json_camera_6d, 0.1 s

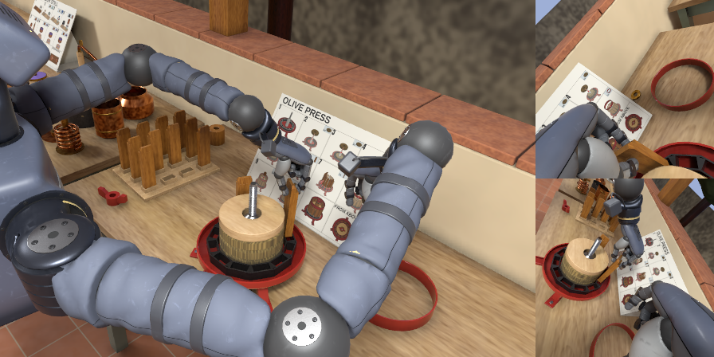R 163 63 837, -4 83 56, -27 -55 79, 49, tips 15 3 125, 15 90 125, 6 44 75, -10 40 66, -22 39 60. L 57 25 1074, -2 83 56, -96 13 -23, 6, tips 15 -30 124, 16 -58 126, 7 -45 63, -10 -43 56, -22 -42 51. Base. Camera 833, 4 -83 -56
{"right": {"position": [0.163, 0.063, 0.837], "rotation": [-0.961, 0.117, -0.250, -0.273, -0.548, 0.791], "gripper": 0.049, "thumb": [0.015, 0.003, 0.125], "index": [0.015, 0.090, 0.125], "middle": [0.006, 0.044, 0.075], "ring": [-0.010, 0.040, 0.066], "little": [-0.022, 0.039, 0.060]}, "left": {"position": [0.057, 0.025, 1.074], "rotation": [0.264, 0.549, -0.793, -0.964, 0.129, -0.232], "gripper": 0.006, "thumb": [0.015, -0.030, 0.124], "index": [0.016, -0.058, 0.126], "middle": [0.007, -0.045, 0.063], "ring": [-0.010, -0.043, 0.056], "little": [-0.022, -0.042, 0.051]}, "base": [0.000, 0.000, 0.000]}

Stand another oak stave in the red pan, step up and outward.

{"right": {"position": [0.163, 0.063, 0.837], "rotation": [-0.961, 0.117, -0.250, -0.273, -0.547, 0.791], "gripper": 0.049, "thumb": [0.016, 0.003, 0.125], "index": [0.015, 0.090, 0.126], "middle": [0.006, 0.044, 0.075], "ring": [-0.010, 0.040, 0.066], "little": [-0.021, 0.039, 0.059]}, "left": {"position": [0.057, 0.026, 1.074], "rotation": [0.272, 0.547, -0.791, -0.962, 0.148, -0.229], "gripper": 0.000, "thumb": [0.016, -0.042, 0.121], "index": [0.018, -0.045, 0.121], "middle": [0.007, -0.045, 0.063], "ring": [-0.011, -0.043, 0.055], "little": [-0.021, -0.042, 0.051]}, "base": [0.000, 0.000, 0.000]}
